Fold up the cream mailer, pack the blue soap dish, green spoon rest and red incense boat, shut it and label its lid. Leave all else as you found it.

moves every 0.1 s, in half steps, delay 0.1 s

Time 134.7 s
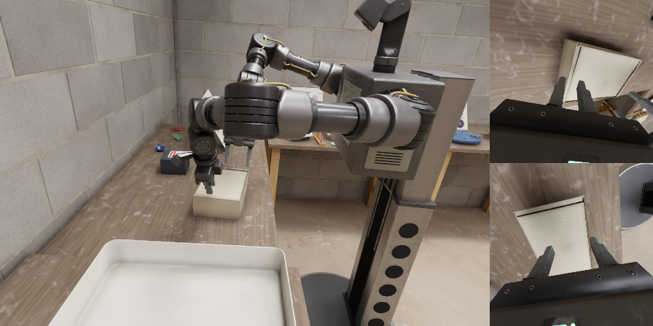C524 R498609498490599501599510491068e518510550 L479614455508595532510468594030e504528384

R410512606503492551500 L477488537458504498500
R413508598504494553500 L486490518476502500500
R414506596502494552500e520554606 L496494504487500501500
R414506599502492552500e531572623
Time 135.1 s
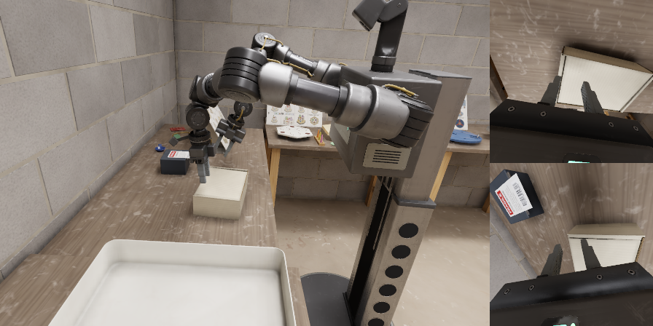C524 R479610521456590501590544496036e521511567 L474611464510599501513498599040e502520417

R414510605500492551500e543590631 L500500503
R420510599499494550500e556598627
R438506580499496541500
R458500555501498528500
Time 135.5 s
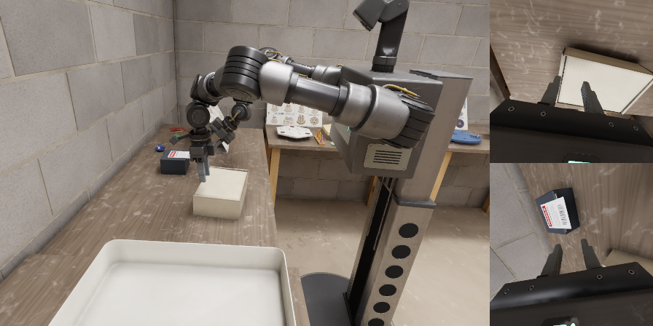C524 R462612540428570498570572501036e529527592 L473611465510599499513500599040e502520420

R477496526502498517500
R491498508
hold
R500500500499500501500
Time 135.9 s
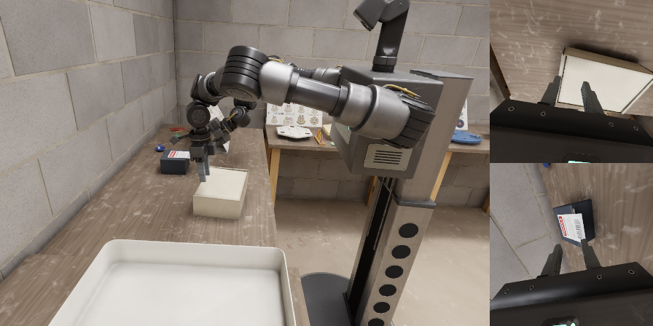C524 R456611548420559498559581502036e535534601 L474611465510599499513500599040e502520420

R500500500
hold
L500500500
hold
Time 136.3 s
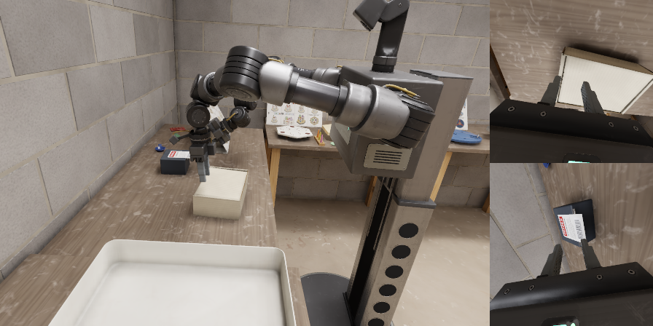C524 R456611548419559498559581502036e535534601 L474611465510599499513500599040e502520420

hold
R497532503499500511500e509554516
R491560508499500523500e521602524
R477568516500502521500e518608514
R460544512501500516500
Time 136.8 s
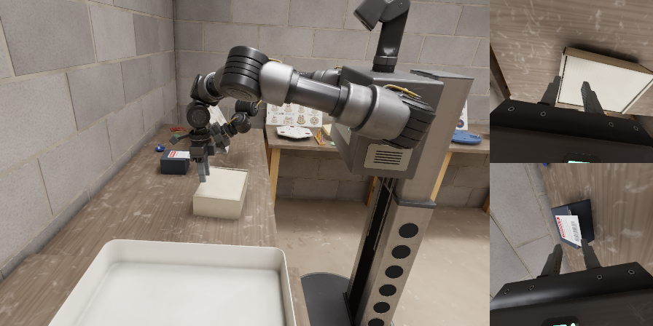C524 R455617548415553498553585501036e536544603 L474611464510599499513500599040e502520420

R456524502500500508500
R465512497501500504484
R478498496
R487490501
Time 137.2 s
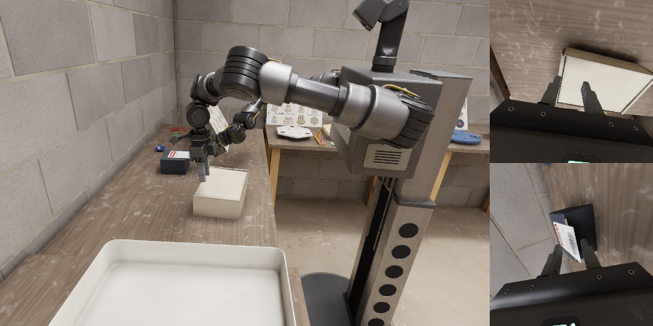C524 R447624550412547498547588501035e535553601 L473611465510599499513500599040e502520420

R494488503
hold
hold
R499500499500500500480
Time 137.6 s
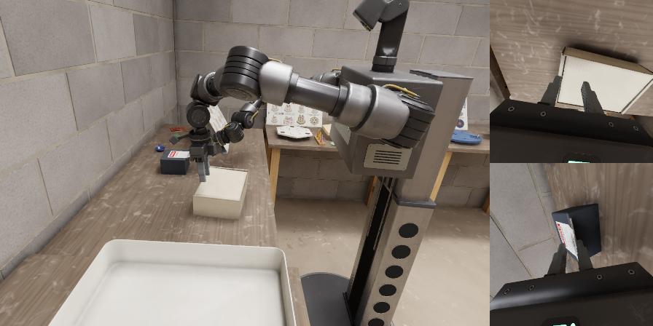C524 R446623550412547498547588501020e535553600 L473611465510599499513500599040e502520420

hold
R500500500
hold
hold
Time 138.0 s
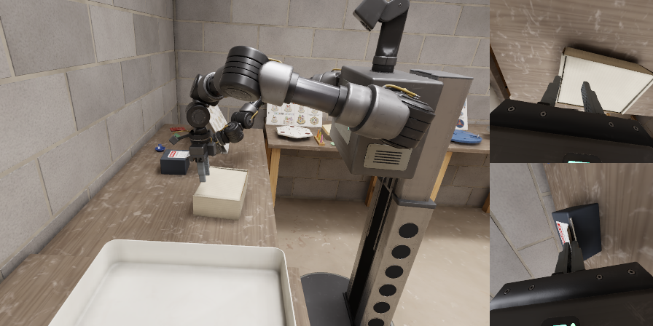C524 R446623550412547498547588501000e535553600 L473611465510599499513500599040e502520420

hold
hold
R510448499499500499500e508466515
R523398498499500493500e516426526
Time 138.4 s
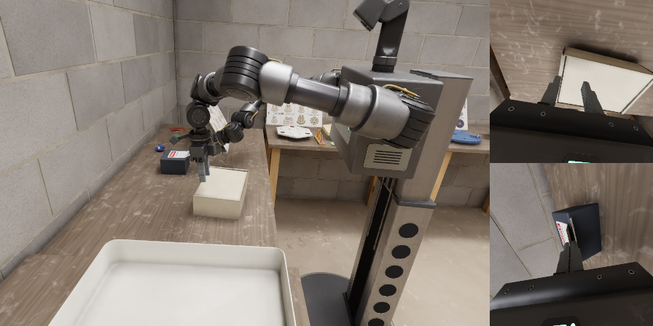C524 R446623550412547498547588501000e535553600 L473611465510599499513500599040e502520420

R536370495499500487500e518406526
R545378487500500479500e507402507
R553406457501502475500e479402468
R559434425500506473500e453404427
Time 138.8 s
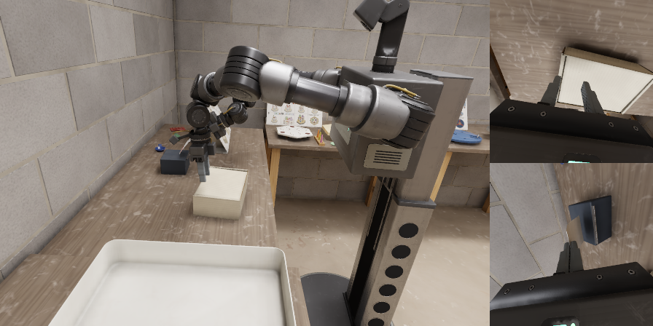C524 R452601549416554497554584501000e538536604 L474611465510599499513500599040e502520420

R562462398501508475500
R562478387501510477500
R564488383501510480500e440418347
R567490380500510479500e458394325
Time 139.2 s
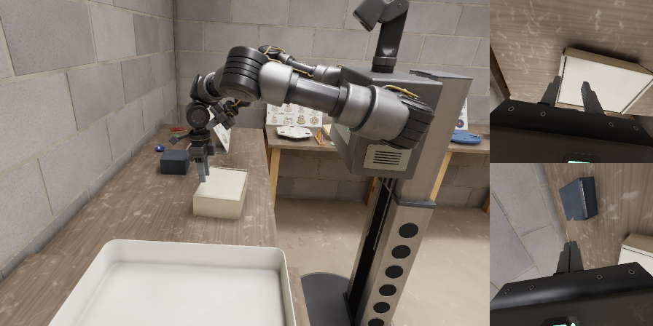C524 R464591531426567500567574498000e527520586 L473611465510599499513500599040e503520420

R567488383501510480500e481390321
R565492384501510480500e495420337
R564502386501510480500e506442349
R556514398500508482500e510468367
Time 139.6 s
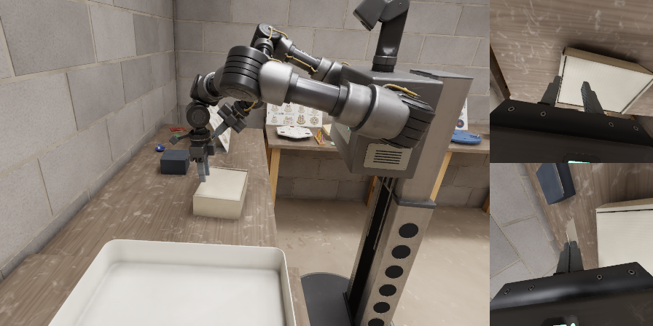C524 R477589506435576505576565493000e522501552 L473611465510599499513500599040e502520420

R537538434499506487500e500502408
R519554470e487532455
R505544493500500497500
R500520500
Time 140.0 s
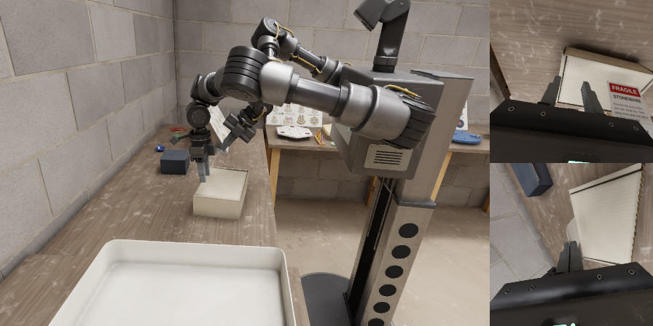C524 R485596491443582508581558489000e521500532 L474611464510599499513500599040e502520420

hold
hold
hold
hold
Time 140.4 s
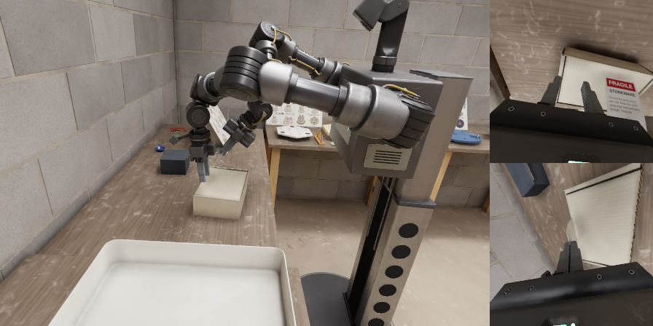C524 R485598491443582508581558490000e521502532 L473611465510599499513500599040e502520420

hold
hold
hold
R501506499
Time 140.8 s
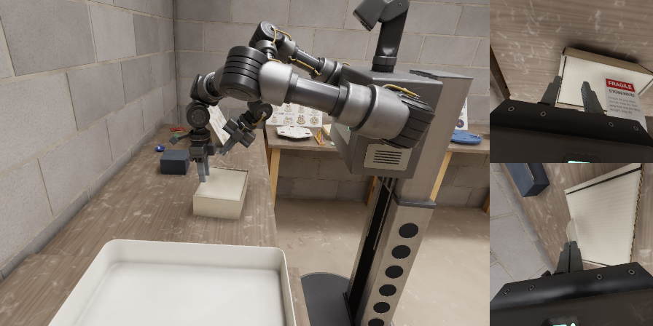C524 R485598492443582507581557490000e521502532 L473611465510599499513500599040e502520420

R501516499
R500522500
R501520501
R508516500
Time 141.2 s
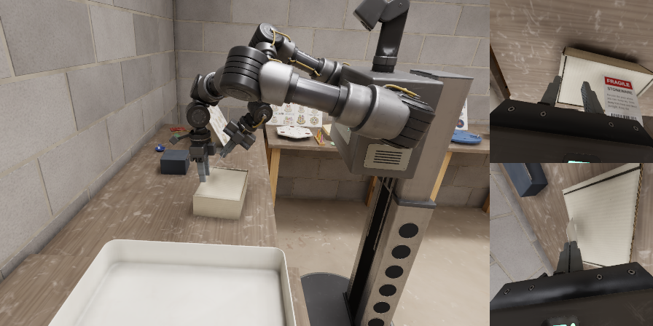C524 R486601491443582508581557490000e520504531 L473611465510599499513500599040e502520420

R519516497
R526518496
R527522497
R527526497
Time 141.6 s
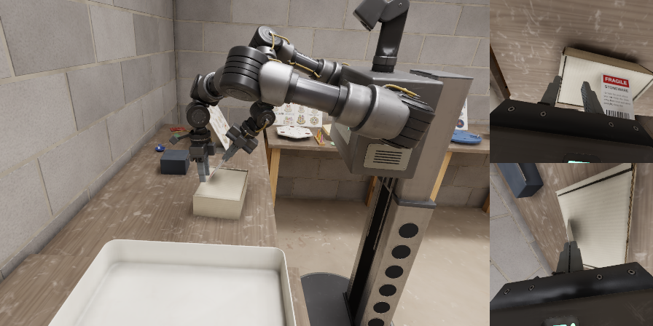C524 R489604491443582507581558490000e519506529 L473611465510599499513500599040e502520420

R524530497 L501502507
R521532497 L508508539
R518534500 L513514574
R514532501 L516520596
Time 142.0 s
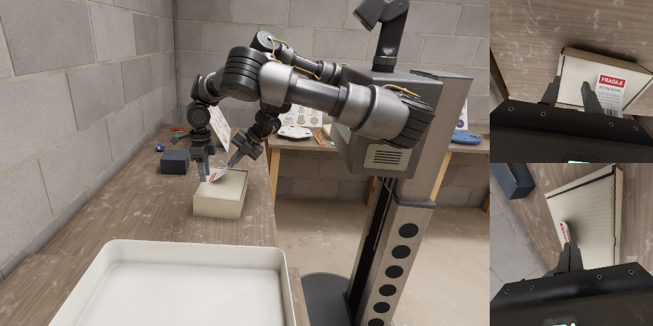C524 R493610490443582507581558490000e518511525 L474611467510599499513500599040e503520422

R510528502 L518522597
R506522500e498512491 L523532582
R503514497 L525538564
R503506497 L519542536
